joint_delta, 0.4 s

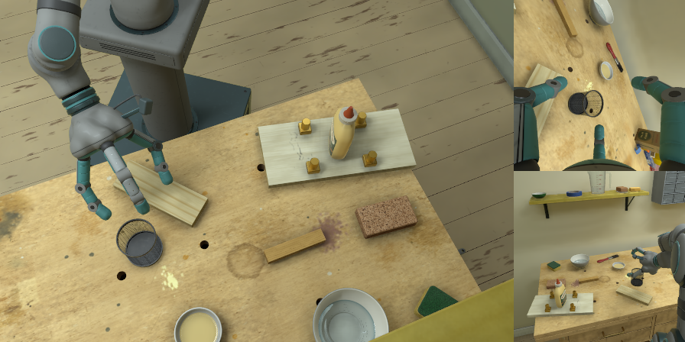R joints 81 -34 54 95 64 34 -23, 219 -527 167, 60 -55 -58, -38 -83 40, 129, tips 0 -74 179, 64 37 179, -64 37 179. Camera 492 -785 1003, -8 40 -91, 97 25 2

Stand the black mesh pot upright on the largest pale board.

R524525513473513479490499t500500500i500500500m500501500
